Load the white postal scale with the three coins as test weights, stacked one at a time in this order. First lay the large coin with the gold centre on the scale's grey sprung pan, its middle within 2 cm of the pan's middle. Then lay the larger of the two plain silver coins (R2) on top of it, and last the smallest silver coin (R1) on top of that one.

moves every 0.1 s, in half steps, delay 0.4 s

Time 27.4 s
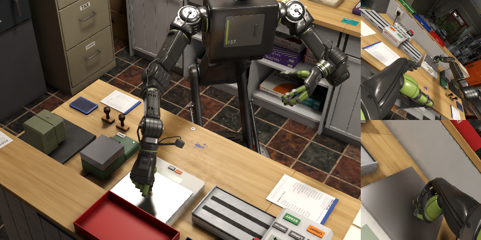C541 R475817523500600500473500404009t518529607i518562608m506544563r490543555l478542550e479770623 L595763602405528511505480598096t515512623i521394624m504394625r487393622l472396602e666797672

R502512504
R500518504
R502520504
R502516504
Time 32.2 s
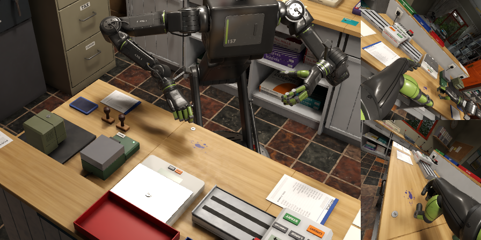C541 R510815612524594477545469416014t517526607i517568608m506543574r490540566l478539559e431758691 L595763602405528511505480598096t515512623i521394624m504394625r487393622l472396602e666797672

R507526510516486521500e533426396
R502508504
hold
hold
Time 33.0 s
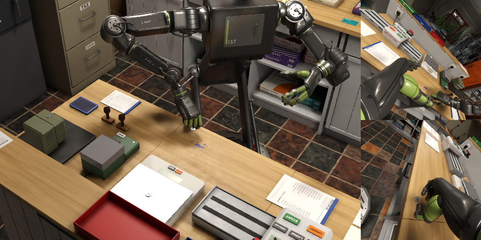C541 R514829621500600500563500423014t517526607i517568608m506543574r490540566l478539559e436742664 L595763602405528511505480598096t515512623i521394624m504394625r487393622l472396602e666797672

R506518499e515496471
R504514503e512498479
R502508504e507500488
R501504502e504500494
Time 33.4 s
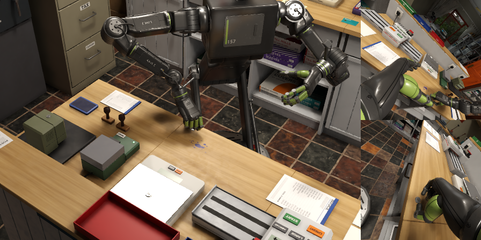C541 R515831621500600501563500423014t517526607i517568608m506543574r490540566l478539559e437742660 L595763602405528511505480598096t515512623i521394624m504394625r487393622l472396602e666797672

Re501500497
hold
Rt500505500i500495500
Ri501495500
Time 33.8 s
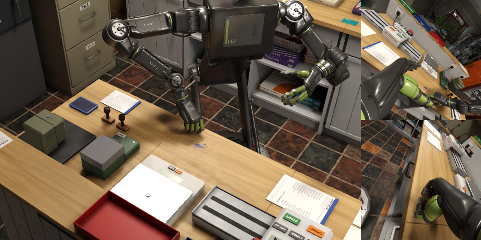C541 R516834620500600500563500423014t517526607i517568608m506543574r490540566l478539559e440741656 L594763602405528511505480598096t515512623i521394624m504394625r487393622l472396602e666797672

Ri501495500
Ri501495500
Rt500501500i500495500
Rt500502500i500495500
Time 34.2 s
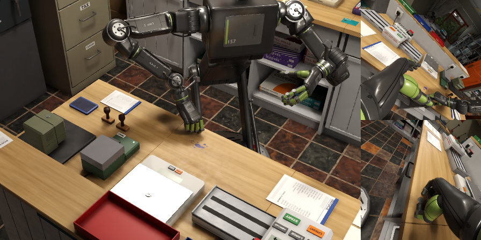C541 R516834620500600500563500423011t517529607i517565608m506543574r490540566l478539559e440741655 L595763602405528511505480598096t515512623i521394624m504394625r487393622l472396602e666797672

Rt500501498i500497498r500500499
Rt501505496i501494496m500500497r500500497l500500498
Rt501509495i502492495l501500497
Rm500500497r500500497
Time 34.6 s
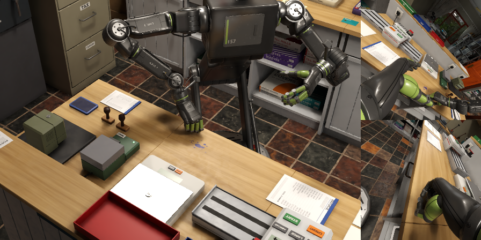C541 R516834620500600500563500423006t517531607i518561609m506543574r490540566l478539559e440741655 L595763602405528511505480598096t515512623i521394624m504394625r487393622l472396602e666797672

Rt500510496i502489495m500500497r500500497l501501498
Rm500500497r500500497l500500498
Rm500500497r500500497l500500498
R501498502
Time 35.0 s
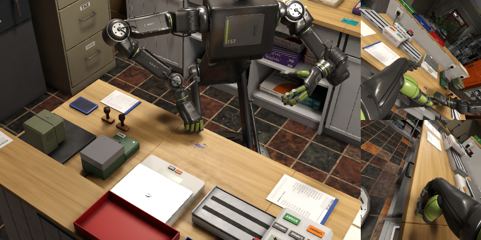C541 R516834620500600500563500423006t518531607i518561608m506543571r490540563l479539557e440741655 L595763602405528511505480598096t515512623i521394624m504394625r487393622l472396602e666797672

R500492500m500500497r500501497l500501498
R500486500497500499500
R497474499490506489500
R494464496486514480500m500501498r499501499l500501498
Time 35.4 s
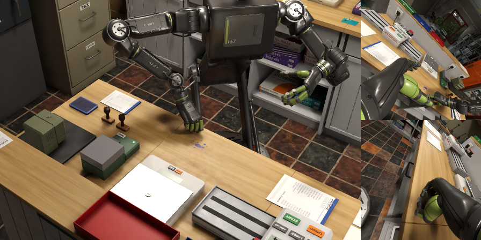C541 R516834620500600500563500423006t518531607i518561609m506543568r491540560l479540554e440741655 L595763602405528511505480598096t515512623i521394624m504394625r487393622l472396602e666797672

R490452493482518475500
R492444488480518476500
R488438475480516476500t500510494m500501499r500501499e491600626
R479434461478518477500
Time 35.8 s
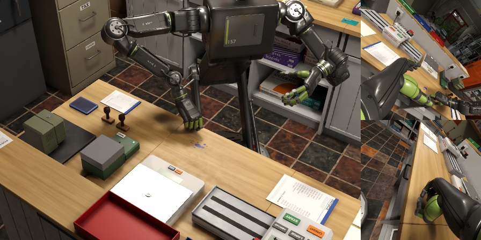C541 R515830619505600496561494421006t518531607i518560609m506543565r491541558l479541553e438742660 L595763602405528511505479598096t515512623i521394624m504394625r487393622l472396602e666797672

R472444445476518478500
R468462436476518478500
R465478426477518480500
R466492423478518482500
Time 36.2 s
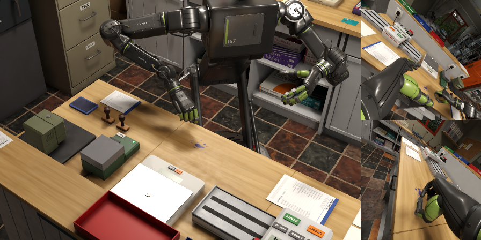C541 R513818614522596480547472416007t518531607i518560609m506545563r490542557l478542551e432760686 L594763603405529511505480598096t515512623i521394624m504394625r487393622l472396602e666797672

R468498422480518485500
R468500422484518490500
R467498420490520493500
R467498420495520498500
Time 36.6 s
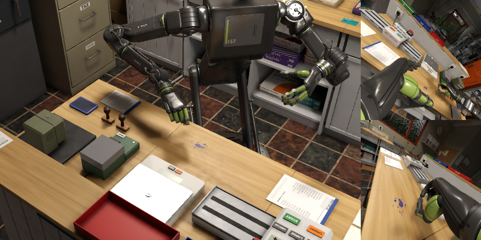C541 R506811599532586461529452418007t518531607i518560609m506545563r490542556l478542551e434770695 L595763602405528511505480598096t515512623i521394624m504394625r487393622l472396602e666797672

R469498420498518501500
R469498420501518502500
R469496420505518502500
R469496420511518506500
